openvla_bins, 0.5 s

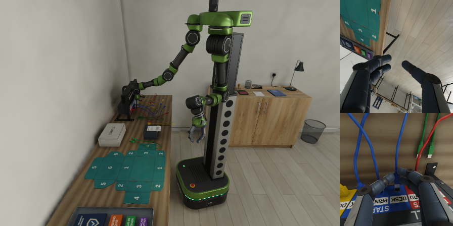R -346 -66 1946, -10 92 37, 4 38 -92, 7, tips 0 -12 145, 12 10 147, -12 13 147. L 157 168 1154, -23 97 4, 93 21 30, 22, tips 0 20 146, 12 -19 147, -12 -19 147. Base. Camera 1706, -1 -89 -46

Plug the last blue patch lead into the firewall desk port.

120 128 128 128 128 128 0 128 128 128 128 128 128 128 128 128 128 128 128 128 128 128 44 128 128 128 128 128 128 128 128 128 128 128 128
